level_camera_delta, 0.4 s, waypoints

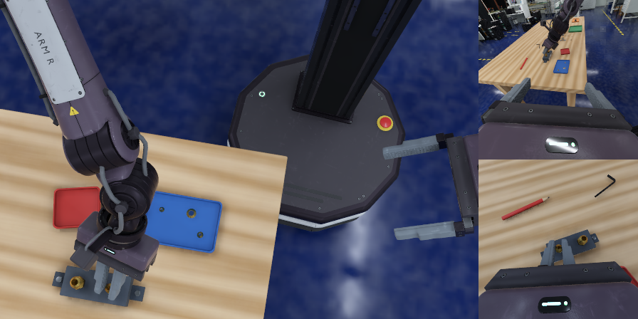R -195 842 34, -27 76 -59, -91 0 42, 13. L 227 695 157, -92 39 -8, 0 20 98, 110. Camera 900, 1 96 28, 100 -1 0

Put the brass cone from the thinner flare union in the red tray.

R494481512500501500499 L500500500500500500500
